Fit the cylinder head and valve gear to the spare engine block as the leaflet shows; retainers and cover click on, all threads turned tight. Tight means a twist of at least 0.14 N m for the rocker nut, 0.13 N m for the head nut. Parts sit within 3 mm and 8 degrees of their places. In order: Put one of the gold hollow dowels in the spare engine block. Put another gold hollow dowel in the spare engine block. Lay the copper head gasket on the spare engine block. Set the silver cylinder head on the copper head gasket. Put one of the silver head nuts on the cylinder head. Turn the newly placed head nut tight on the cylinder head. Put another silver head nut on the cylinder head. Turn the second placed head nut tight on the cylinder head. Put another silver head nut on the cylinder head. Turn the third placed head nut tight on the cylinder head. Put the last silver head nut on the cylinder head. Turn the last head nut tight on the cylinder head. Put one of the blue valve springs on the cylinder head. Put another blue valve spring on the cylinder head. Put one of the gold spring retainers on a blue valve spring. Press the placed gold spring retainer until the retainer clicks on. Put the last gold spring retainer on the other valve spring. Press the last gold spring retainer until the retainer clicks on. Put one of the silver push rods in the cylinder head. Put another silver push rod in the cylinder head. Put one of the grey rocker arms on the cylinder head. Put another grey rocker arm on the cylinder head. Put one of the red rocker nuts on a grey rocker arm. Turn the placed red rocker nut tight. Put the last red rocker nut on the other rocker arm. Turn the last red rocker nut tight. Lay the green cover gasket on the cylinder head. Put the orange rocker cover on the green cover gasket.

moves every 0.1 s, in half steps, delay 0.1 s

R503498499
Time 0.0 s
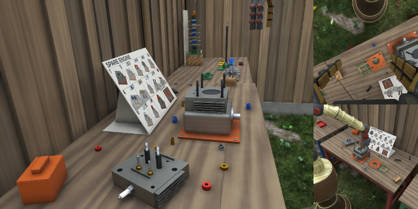C519 R606511499500600500433500425132e660384430

B502501505
B506503517
B512507532
B518510547
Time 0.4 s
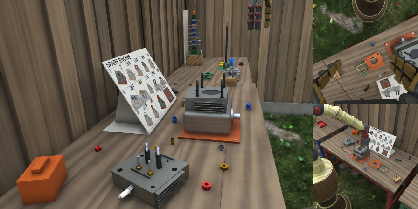C519 R598511496499600500437500422132e655384430

B522512559
B525514566
B526515569
B525515568
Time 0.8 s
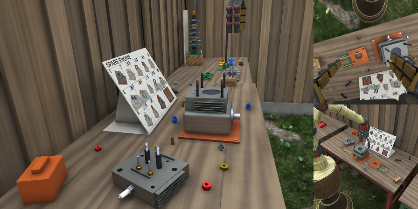C519 R568512478500600500453500412132e637384424

B523514562
B519511552
B514508539
B509505523
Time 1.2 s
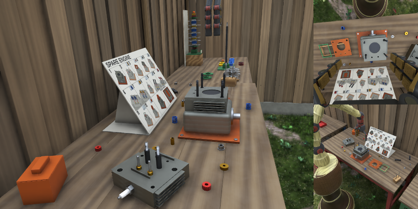C519 R548511460500600501467501406132e626383418

hold
hold
hold
hold
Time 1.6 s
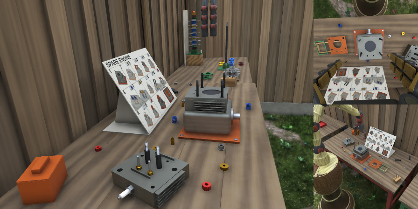C519 R545511457500600500469500405132e623383416

hold
hold
hold
hold
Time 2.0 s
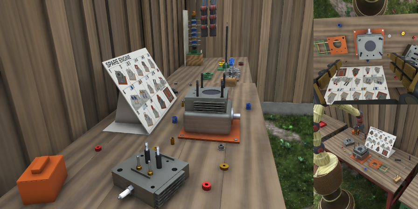C519 R545511457500600500469500405132e622384416

R496504494500498500460
R486512486500496500460
R470528472500492500460
R457540459500488500500
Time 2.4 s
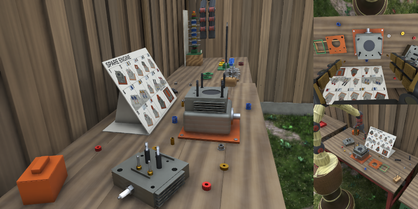C519 R541515454500600500472500404131e619385416

R445554448499484502500
R435560440499482502460
R432566435499482502460
R432568435499480502460
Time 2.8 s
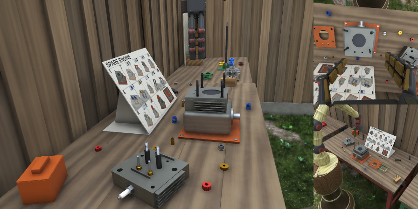C519 R529526444501600500483500402106e609390416

R435572440499480502460
R440578444499480504460
R448586451499480504460
R456594458499482502460
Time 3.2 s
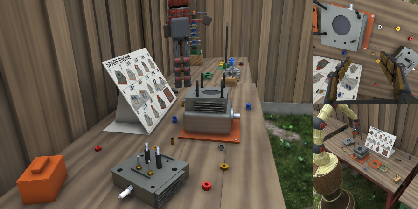C519 R515543430501600500497500400081e592401413

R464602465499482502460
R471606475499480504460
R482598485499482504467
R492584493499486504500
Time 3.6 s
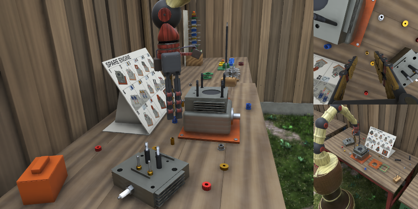C519 R507566423501600500511500401046e577416411

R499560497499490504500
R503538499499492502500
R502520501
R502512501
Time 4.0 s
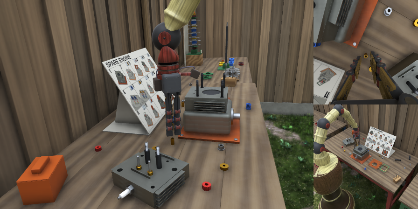C519 R506579422500600500518500402026e571426412

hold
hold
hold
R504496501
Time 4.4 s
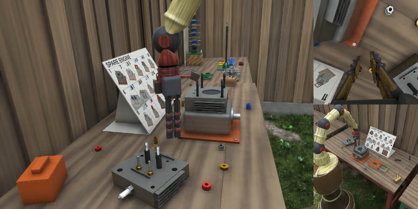C519 R506580422500600500518500402026e570427412

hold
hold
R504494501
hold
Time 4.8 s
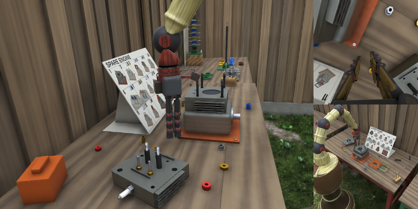C519 R506580422500600500518500402026e570427412

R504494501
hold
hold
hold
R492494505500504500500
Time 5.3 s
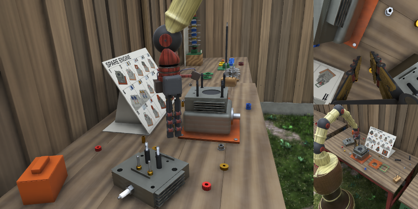C519 R507579422500600500518500402026e571427412

R476492508500508500500
R452490514500516500500
R431486520500522500500
R419486524500524500500
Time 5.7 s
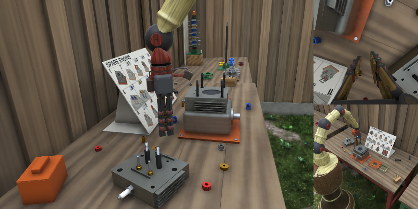C519 R499578425500600500510500400026e568429413

R419490524500524500500
R441500517501520503500
R469508510501514503500
R490510505
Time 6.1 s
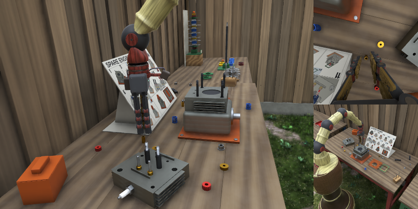C519 R483578428501600500494500400026e562438414

R499508504
hold
hold
hold
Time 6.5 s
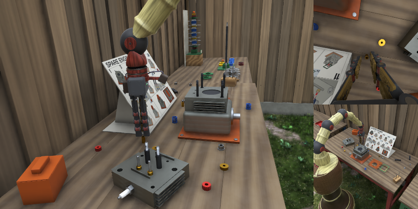C519 R482580429500600500492500400026e561441415

hold
R501510498
R499520496
R499524496
R500518500
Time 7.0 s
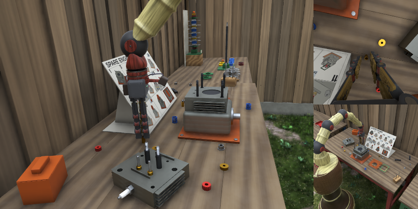C519 R482583428500600500492500400026e560443415

R502510501
hold
hold
R504496501500500500481
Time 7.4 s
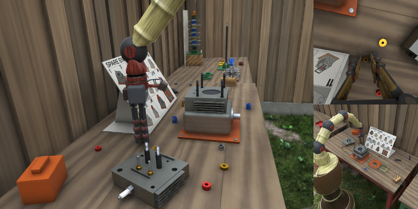C519 R482586428500600500492500400026e559445415

hold
hold
hold
hold
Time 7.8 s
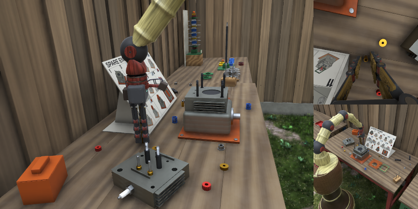C519 R482586428500600500492500400025e559445415

hold
hold
hold
hold
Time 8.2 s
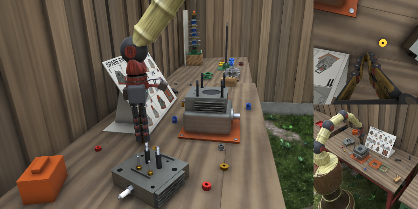C519 R482586428500600500492500400010e559445415

R502496501499500502497
hold
hold
hold
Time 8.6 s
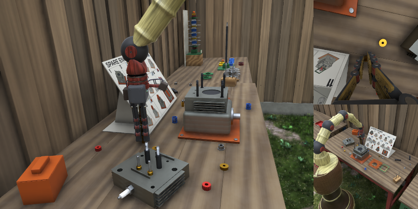C519 R482586428499600500492500400009e559445415

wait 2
R504482501
R506466502500502500500
R512438502500504500500
R526418503500506500500
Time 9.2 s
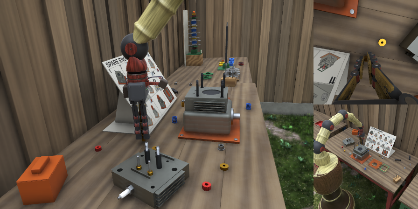C519 R482582428499600500492500400009e560442415

R547400504500508500500
R569396508499508497500
R584400509499508497500
R592410510499508497500
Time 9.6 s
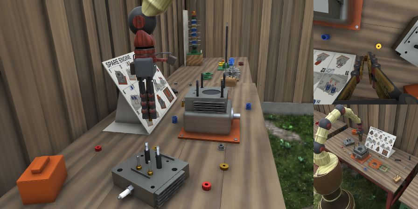C519 R491563429499600500487500401009e570424414

R598418510501508498500
R603422510501510498500
R607426509499510497500
R608428512499508497500
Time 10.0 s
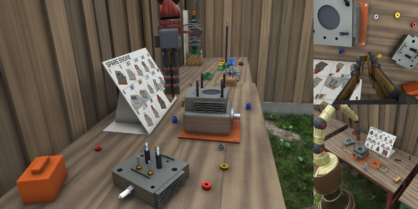C519 R512546431499600500480500402009e588405413

R612434513499508497500
R613444511499508497500
R609464510499508497500
R598488510501508496500
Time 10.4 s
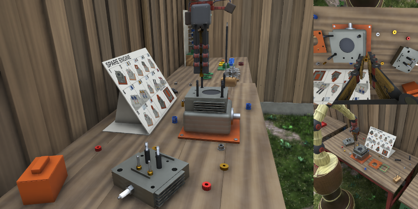C519 R535532434498600500474499403009e610391412

R565512509501506496500
R530528505
R510526502499502497500
R504516501
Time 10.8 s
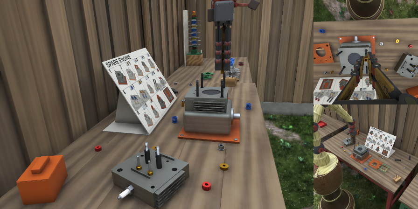C519 R549533435499600500470500405009e617388411

hold
R504498499
hold
hold
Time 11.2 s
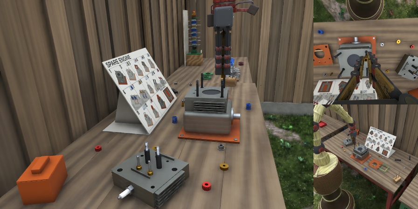C519 R549536435500600500469500405009e616389412

hold
hold
R502498501
R500500500
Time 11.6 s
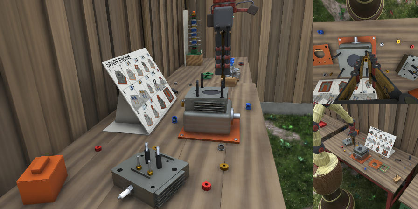C519 R549536435500600500469500405009e616389412

R500504500
R502508501
R504512501
R502514501
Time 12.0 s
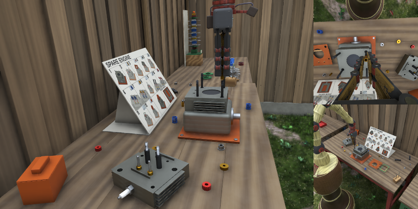C519 R549537435500600500469500405009e615389412

R502524501
R502536501
R504546501
R502548501
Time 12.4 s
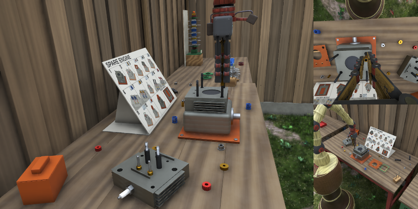C519 R549543435500600500469500405009e611392414

R502536501
R504522499
R504514501
R504512501
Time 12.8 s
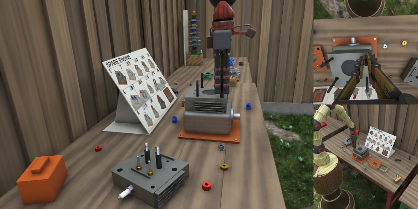C519 R549552435500600500469500405009e605397416

R502506501
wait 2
R504496501500500500511
hold
R502498501
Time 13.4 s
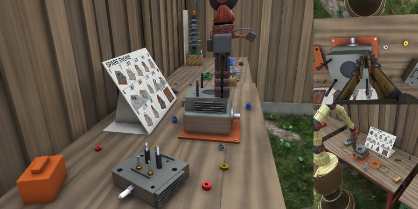C519 R549554435500600500469500405009e604397416

hold
hold
hold
hold
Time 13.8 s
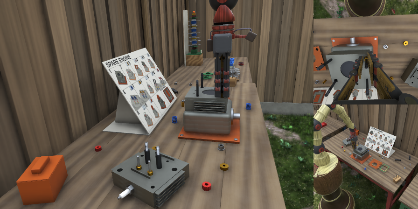C519 R549554435500600500469500405020e604397416

hold
hold
hold
hold
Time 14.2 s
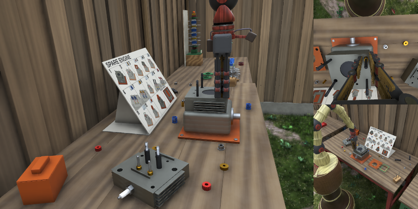C519 R549554435500600500469500405020e604398416

R504484501
R502466501
R502438501
R504414501
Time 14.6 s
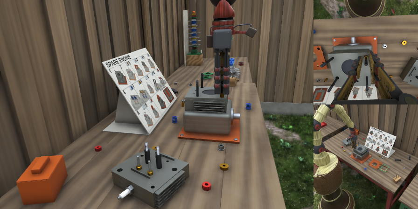C519 R549549435500600500469500405020e606396415

R501392503
R498386512500500500506
R486414550
R471454592
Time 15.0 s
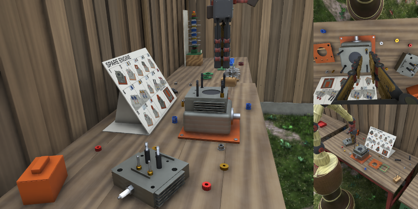C519 R548527437499600500470500405020e619386411

R461494618
R459512624500502500500
R465522619
R466524615
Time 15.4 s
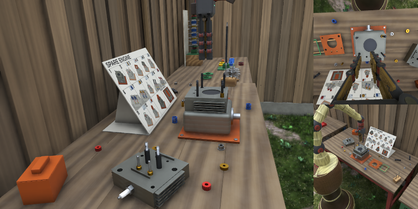C519 R540527461500600499469499405026e613390421

R466530615
R465536615502502501500
R467548609
R468560605
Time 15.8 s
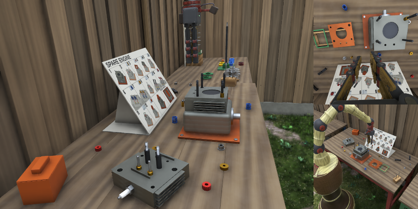C519 R532534486500600499468499405026e603401436

R472576594
R475588580
R480602561
R485610546504502501500
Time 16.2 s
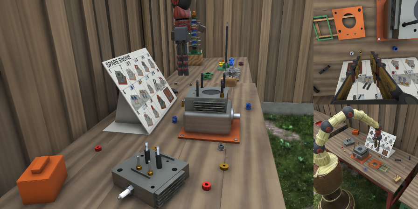C519 R525551505500600498468499405026e592417451

R492608529
R494598517
R498574506
R503550499
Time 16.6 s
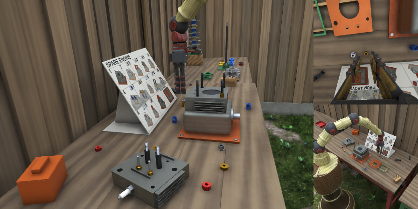C519 R523574512501600499467499406026e585435459

R501526498
R501514496
R501504496
hold
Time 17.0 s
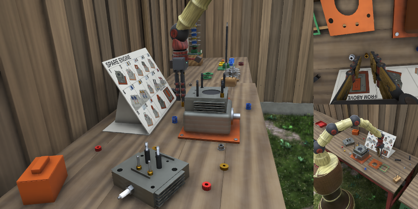C519 R523580512500600500467500406026e584440461

hold
R501496498
hold
hold
R499496496
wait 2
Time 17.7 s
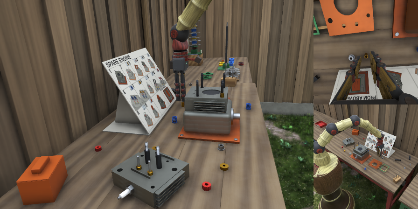C519 R523580511500600500467500406026e584440461

R501496496
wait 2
R503506497
R506518496
R506524496
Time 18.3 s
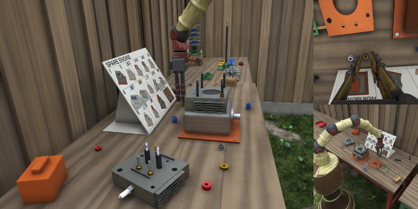C519 R523581511500600500467500406026e583441461

R503518497
R501508498
hold
hold
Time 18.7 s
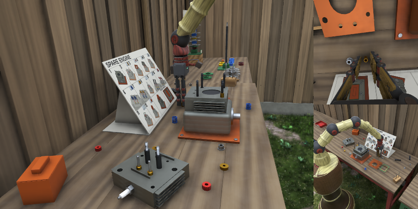C519 R524586511500600500467500406026e583444461

R501496498500500500481
hold
hold
hold
